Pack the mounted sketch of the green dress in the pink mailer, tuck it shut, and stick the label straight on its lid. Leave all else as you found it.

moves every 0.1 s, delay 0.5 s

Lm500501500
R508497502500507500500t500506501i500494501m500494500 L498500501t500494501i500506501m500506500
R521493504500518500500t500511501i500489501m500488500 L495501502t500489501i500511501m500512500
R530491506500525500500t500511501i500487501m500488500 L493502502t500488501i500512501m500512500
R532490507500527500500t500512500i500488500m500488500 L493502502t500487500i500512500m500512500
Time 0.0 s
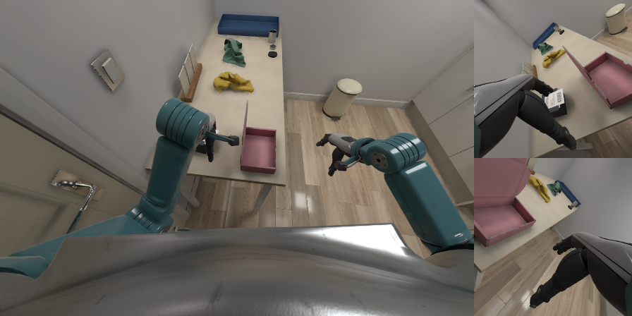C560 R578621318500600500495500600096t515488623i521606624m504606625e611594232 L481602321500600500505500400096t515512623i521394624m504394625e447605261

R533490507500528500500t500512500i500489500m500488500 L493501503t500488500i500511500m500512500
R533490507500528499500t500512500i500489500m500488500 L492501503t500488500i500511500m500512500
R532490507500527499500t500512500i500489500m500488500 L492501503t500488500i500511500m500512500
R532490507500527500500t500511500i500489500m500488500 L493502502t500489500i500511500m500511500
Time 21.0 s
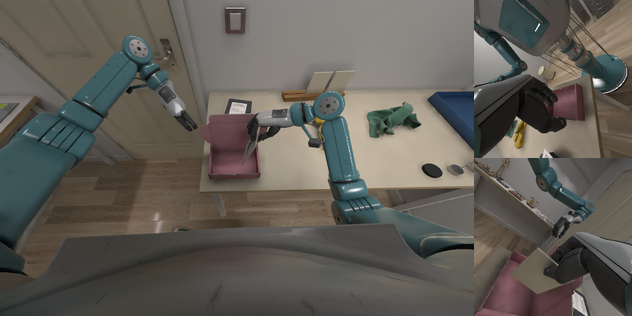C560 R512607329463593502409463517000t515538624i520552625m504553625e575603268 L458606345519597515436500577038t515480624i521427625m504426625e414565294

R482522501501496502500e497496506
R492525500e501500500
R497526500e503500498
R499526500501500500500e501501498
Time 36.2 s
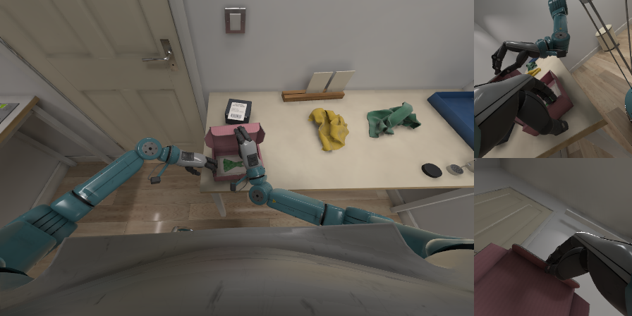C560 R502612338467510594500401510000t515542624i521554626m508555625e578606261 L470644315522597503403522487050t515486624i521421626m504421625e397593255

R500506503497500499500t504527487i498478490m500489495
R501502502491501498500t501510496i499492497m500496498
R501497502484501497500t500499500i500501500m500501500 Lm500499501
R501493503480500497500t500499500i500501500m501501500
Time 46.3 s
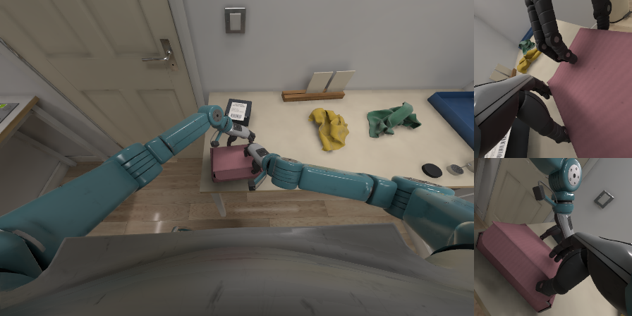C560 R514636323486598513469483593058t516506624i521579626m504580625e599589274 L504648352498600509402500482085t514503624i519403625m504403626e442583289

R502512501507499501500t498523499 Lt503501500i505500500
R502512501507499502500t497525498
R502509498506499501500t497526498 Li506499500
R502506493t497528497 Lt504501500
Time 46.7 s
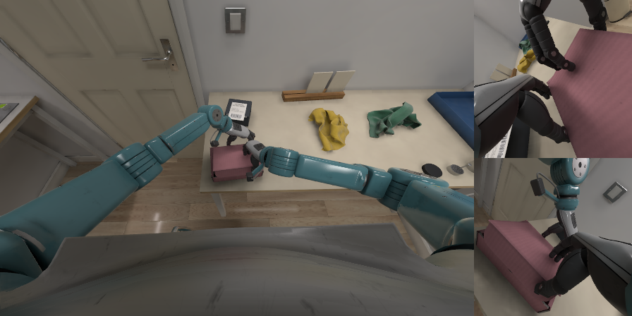C560 R513637325488599506467490594061t516504624i521579626m504580625e598588278 L504648352498600509402500482084t514503624i519403625m504403626e442583289

R502503491500500500500t497527497 Li506499501
R503502491498500499500t498525496m501494500 Li506499501
R502502495498499499500m501491500 Li505500500
R501503499m500489500
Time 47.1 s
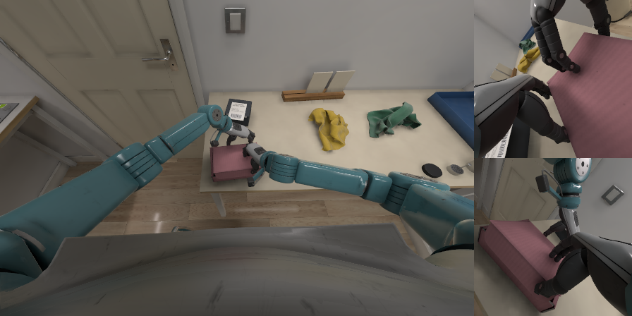C560 R513640323486598513467483593060t516506625i521579626m504581625e599590274 L504648352498600509402500481085t514503624i519404625m504403626e442583289

Rt499516497m500488500
Rt499515497m500487499 Li503500500
Rt499514497m501485498 Lt501500500i502500500
Rt499513497m501485498
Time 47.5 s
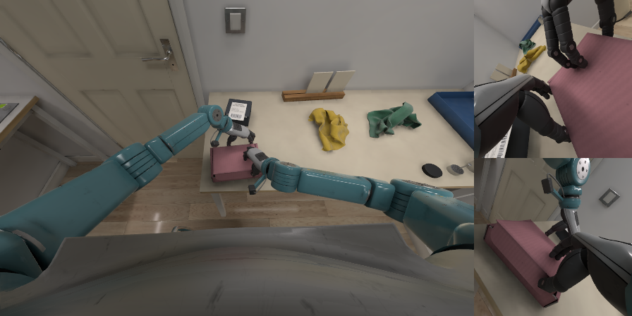C560 R514640319486598514467482593050t515518624i521580626m504586626e601590272 L504648352498600509402500482086t516503624i522402626m504403626e442583289

Rm500486498 Li501500500
Rt499511498 Lt501500500
Rt499510498m500494499 Lt499500500
Rt499508499m500497500
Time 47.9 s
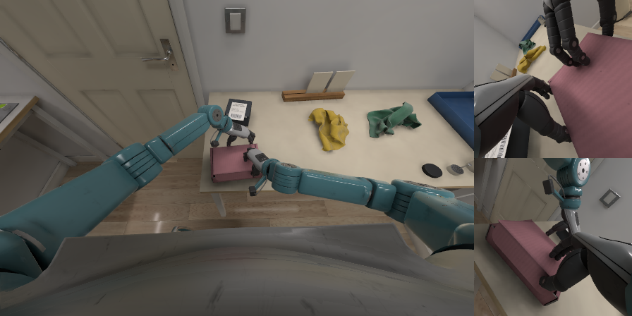C560 R514640319486598514466482592049t515519624i521580625m504585626e601590271 L504648352498600509402500482085t516503624i523403625m504403626e442583289

R501501503t499507499m500499500 Li501499500
Rt499506499m500501500
Rt499505499m500503500
Rm500504500 Lt501500500
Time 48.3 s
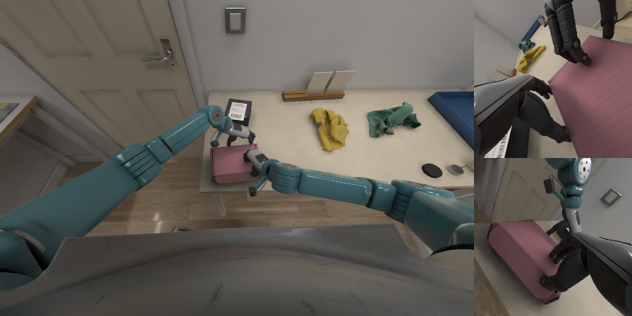C560 R514641318486598513466483592041t515520624i521580625m504573624e601590271 L504648352498600509402500482085t516503624i522403625m504403626e442583289

Rt499503500m500505501
Rt499503500m500504501
R500499502498500499500t499502500m500503501
R498496501494498497500t499502500m500502500
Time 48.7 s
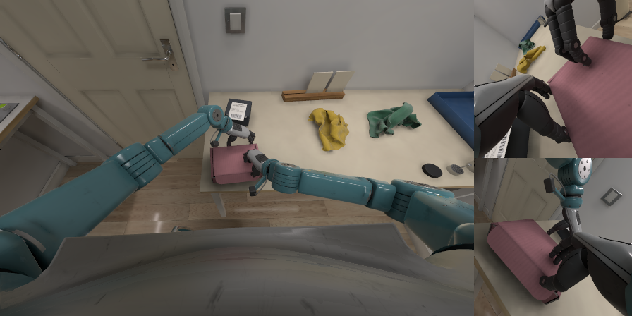C560 R514641318486598512466483593042t515520624i521580625m504573624e601590271 L504648351498600508402500482085t515503624i521403625m504403626e442583289

R496493499492497496500t499501500 Li501500500
R496491497t499500500
R498489496497500499500
R498487496498501499500t500498500 Lt499500500i500501500
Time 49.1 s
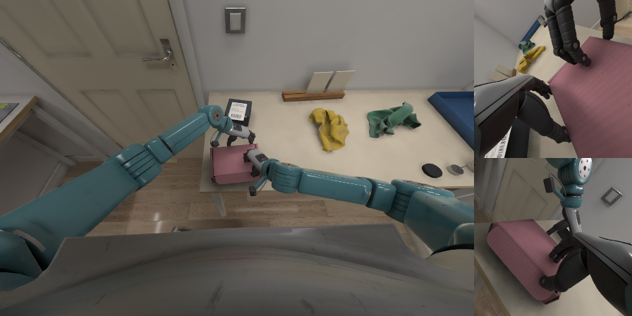C560 R514641318486598512466484593045t515518624i521580625m504578625e600590272 L504648351498600508402500482085t515503624i521403625m504403626e442583289

R498487498498501499500t500497500e498495508
R498487498t501497500
R498489499499501500500t501497500
R498493499 Li499500500
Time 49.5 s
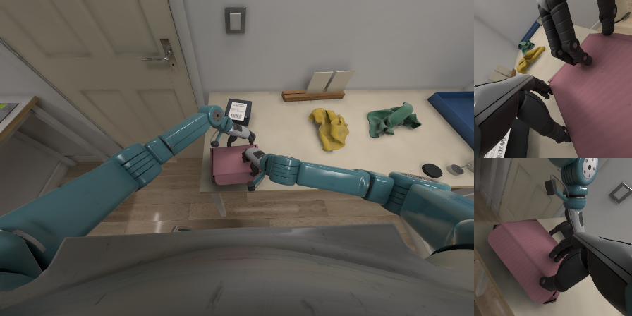C560 R513637317490599503464493593046t514518624i521580625m504579625e599588276 L504648351499600508401500483085t516503624i522403625m504403626e442583289

R499496500499500500500
hold
R500500500
hold
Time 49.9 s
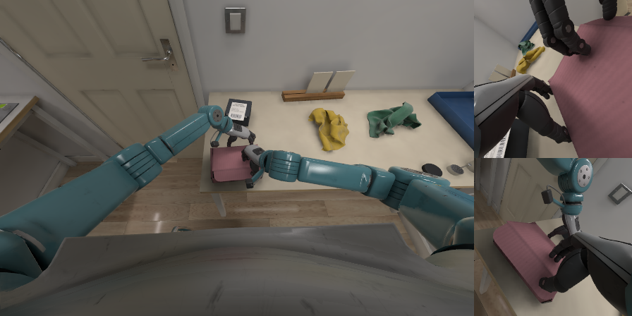C560 R512632316490600502465495593049t514516624i521580625m504579625e598587278 L504648351498600508401500483085t515503624i522404625m504403626e442583289

hold
R500503495503503500500
R500505491506505501500
R499506493508504503500
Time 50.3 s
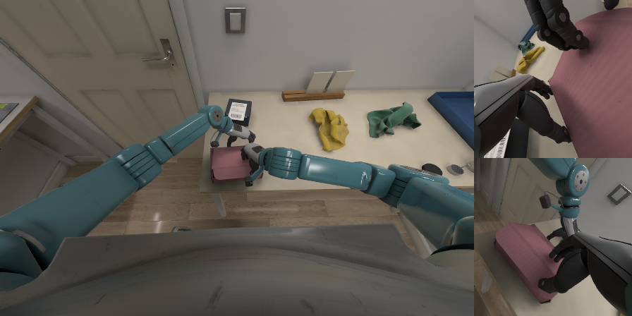C560 R512630316490600501465496594050t515514624i521580625m504579625e598587279 L504648351498600508401500483085t515503624i521404625m504403626e442583289

R499506499509502503500
R500506503510501503500
R500506505510501503500
R500506506508501503500
R500505508507501502500
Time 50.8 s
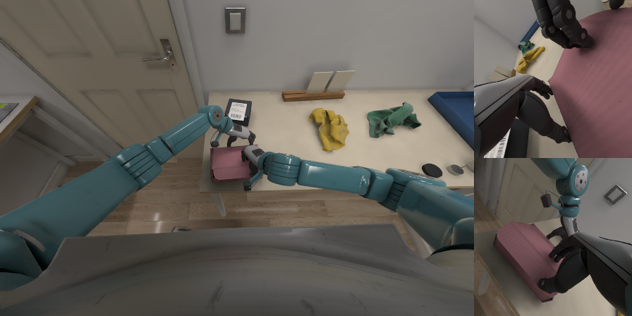C560 R512632314489599507469490595050t515514624i521580625m504580625e598590275 L504648351499600508401500483085t515503624i521404625m504403626e442583289

R500505509505500502500t501502500 Lt501500500
R499504510503500501500t500503500
R499504511t500505500 L501500500i501499500
R499503512500500500500e497497508
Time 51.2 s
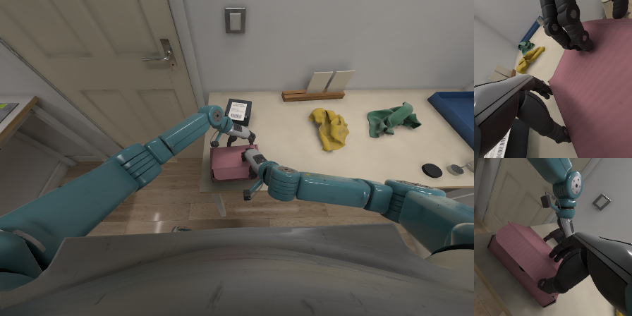C560 R511634316485597520472476593052t515513624i521580625m504579625e599592271 L504648351499600508401500483085t515503624i521404625m504403626e442583289

R499502512498500499500t500507500
R499502512497500499500 Lt502500500
R499501509t500508500
R500500505499500500500t499509500 Lt503500500i502500500
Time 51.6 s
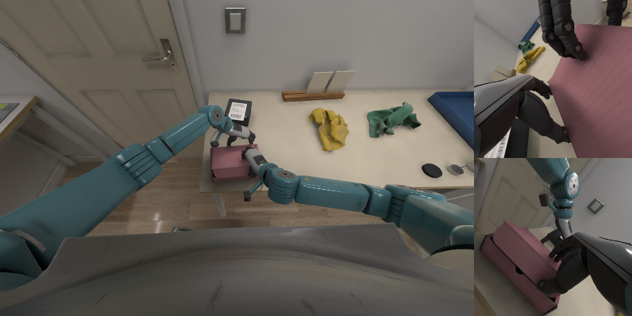C560 R511636319483595526473470592054t516511624i521580625m504579625e598593270 L504648351498600508401500483085t514503624i520404625m504403626e442583289

Rt499510500
Rt499510500
Rt499510499 Lt503501500
Rt499510499 Lt504501500
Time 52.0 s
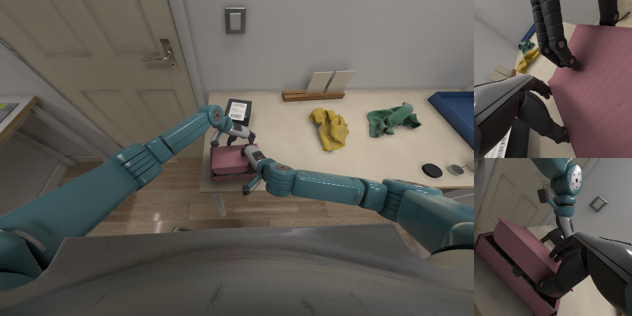C560 R511637323484596523472474592054t516510624i521580625m504579625e597592273 L504648351498600508401500483085t514503624i520403625m504403626e442583289

hold
Rt500509499
hold
hold
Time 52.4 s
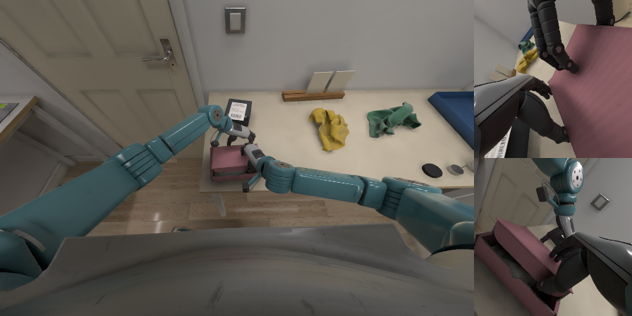C560 R511637323484596522472474593052t515513625i521580625m504579625e597591274 L504648351498600508402500483085t514503624i521403625m504403626e442583289

hold
Lt504501501i502500500
R500501501
R500504499501499500500t500507500
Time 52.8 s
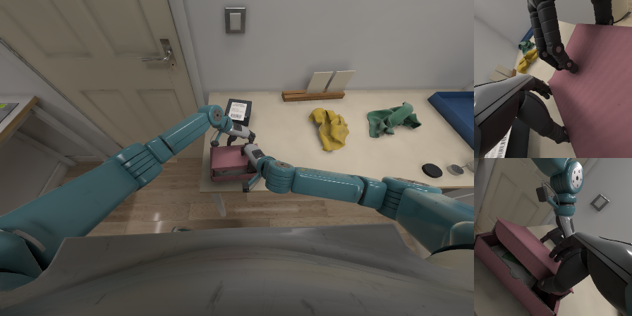C560 R511637323484596522472474593050t515515624i521580626m504579625e597591274 L504648351498600508401500483085t514503624i521403625m504403626e442583289

R500507497502499500500 Lt504501500
R500509496503499501500 Lt501497501i500503501m500501500
R500509497501499501500t500506499m500499501 Lt501491501i500506501m500503500
R500508498496499499500 Lt501485502i499509501m500505500
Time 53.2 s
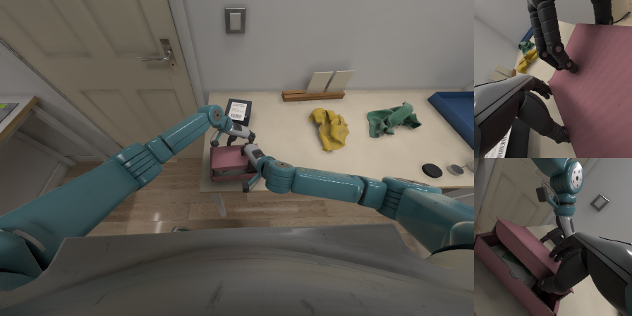C560 R511637323484596522472474593049t515515624i521580625m504580625e597591273 L504648351498600508401500483086t515504625i521404625m504403626e442583289

R499507499492498497500t500506499m500498501 Lt501486501i500509501
R499506499492498497500m500497501 Lt501492500i500505500
R499505497493499498500m501496501 Lt501500499i501499500m500499500
R500505495493500499500t499508499 Lt501505499i501496500m500498500
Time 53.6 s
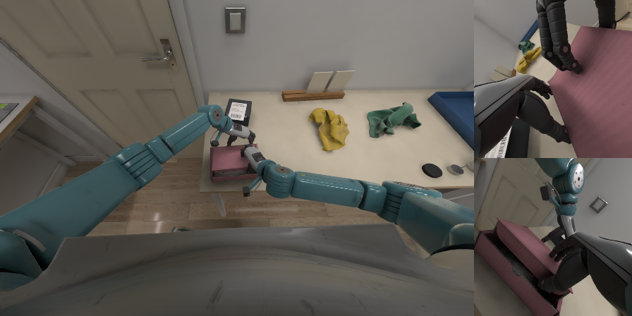C560 R511639322483595525471471591050t515515625i521580625m504581625e597593271 L504647351498600508401500483079t514500626i521406626m504405626e442583289

R500504493494499499500 Lt501507500i501495500m500497500
R500503491496499499500m501492500 Lt501507500
R500502491m501490499 Lt501506499i501497499
R500502494m501490499
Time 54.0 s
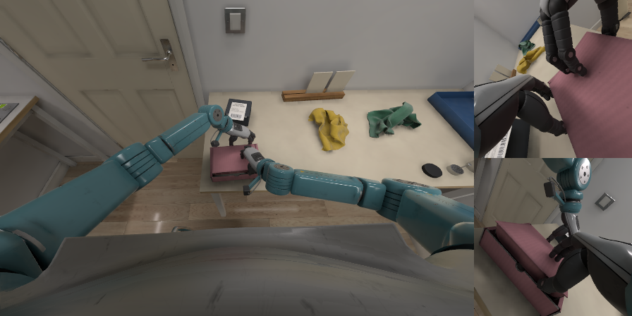C560 R511640321486597519469478593053t516513625i521580626m503583625e597592273 L504647351499600508401500483066t514490626i520411626m504408626e442583289

Rm501491499 Li500498500m500499500
Rm500492499 Lt501502500i500498500
Rt499502500
R500503499496500499500m500493498 L500498501t501494501i500508500m500505500
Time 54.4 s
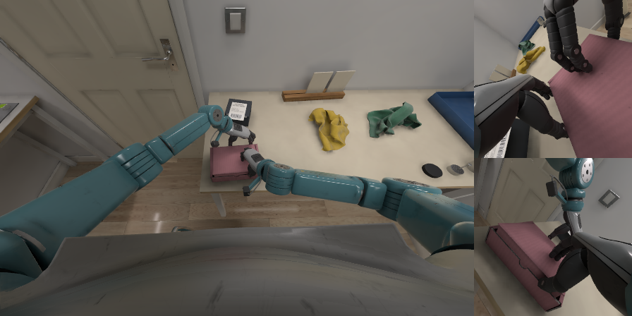C560 R511640319487598515469481593049t515517624i521580626m504582626e597592273 L504648351499600508401500483077t514498625i521407626m504405626e442583289

R500504500489499497500t499501500m500493498e496492514 L499492505t501480500i500517500m500510499
R500504500484498495500t500501500 L499483509t502466497i500524499m500514499
R500505500484498494500t500501500 L499472508t502463493i500524497m500514498
R500507499486499495500t500499500m500497500 L499467504501503502500t499503499i500502499m500501500
R500505499491500497500t500497500m500499501 L499475501503505504500t498511502i500499501m500501501
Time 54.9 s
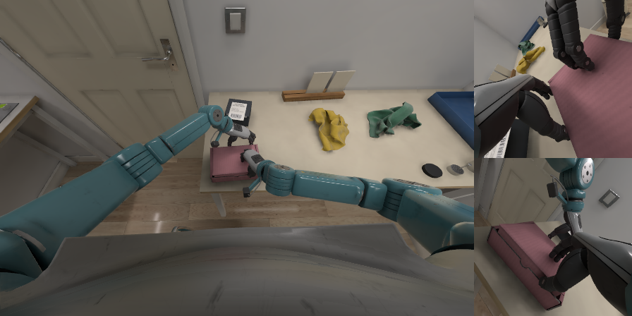C560 R511640318487598514468483593047t515517624i521580625m504578625e597592273 L504647351498600508401500483079t515499625i521407626m504405626e442583289

Rm500503501 L500490500t498510502i500498501m500505501
Rm500505501 Lm500512500
Ri500498500m500506501 Lt501490498i500507498m500503499
R500500500500500500500t501499500m499506501 L500500500t502475493i500516496m500505498
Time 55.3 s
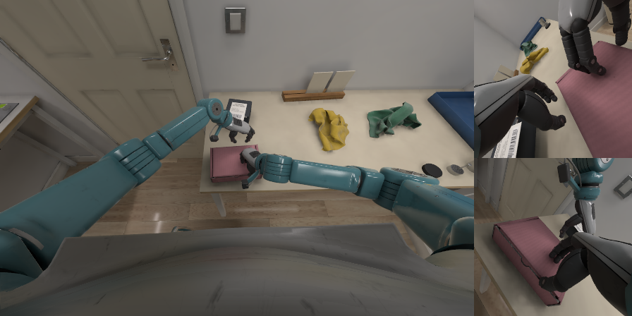C560 R511642318493600496466501594044t515518624i521580625m504574624e594588280 L504639354498600508401500483024t517465622i521432624m504420624e440580291

Rm499507501 Lt504465486i500523492m500508497
Lt503472488m500510498
Rm500505501 Lt502486494i499509497m500509499
Lt502491496m500506499
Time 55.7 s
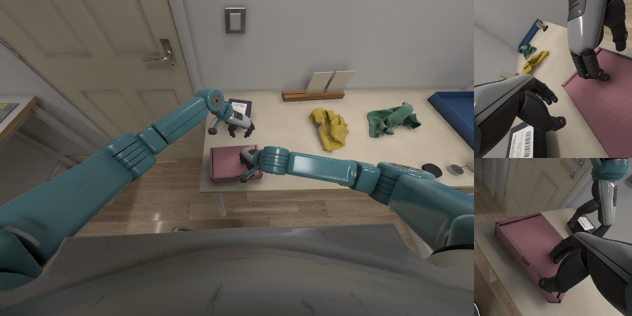C560 R511642318495599491466506594047t514515624i521581625m504575624e593588281 L504634354495599511401497487034t515477624i521430625m504426625e439579292

Lt499527508i500485504m500494503
Lt499527507
Rm500505501 L500499500
R500504500497500499500 L499494501503505503500
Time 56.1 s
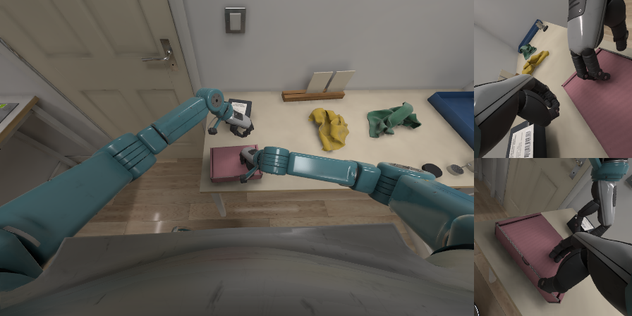C560 R511642318495600492466506594049t515515624i521579625m504579625e593588281 L504634354496599511401497487000t516451616i521444621m504434622e439579292

R500506500494499499500m500504502 L499488501507512507500t500503500
L498487501510517511500t500500501i500501500
Ri500501500 L497490501512520513500i500501500
R501498498498499499500m501506503 L497493501513522514500t500499500
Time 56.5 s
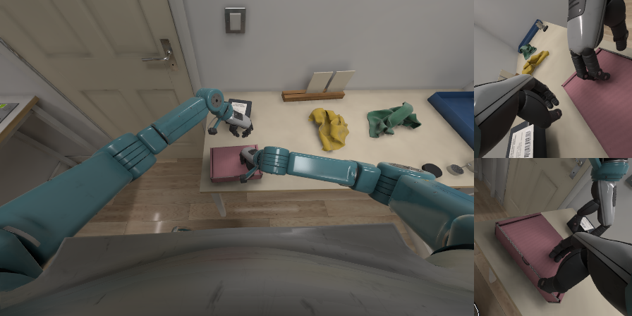C560 R511642318495600492466506594049t515515624i521579625m504579625e593588281 L504634354496599511401497487030t515475624i521430625m504430625e439579292

R501487499498497499500 L497495501513523514500
R505479504499488501500 L497496501512522515500
R510475508501478501500m500498499 L496496501513522515500
R513475510503473501500m499496498 L496497500513522514500
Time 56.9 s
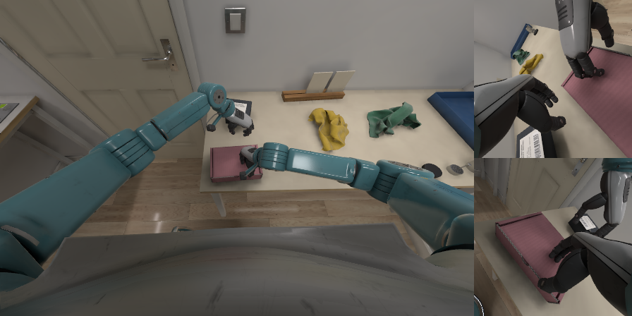C560 R511642319495599488466510593049t515515624i521578625m504578624e593587282 L503630355487596524401486505033t515477624i521430625m504430625e439575294

R514477511503471502500 L495498500513522514500
R514479511503470502500 L495499501513522515500
R514479512503470501500m500499500 L495500501513522515500
R514479511503470501500 L495500501513522514500
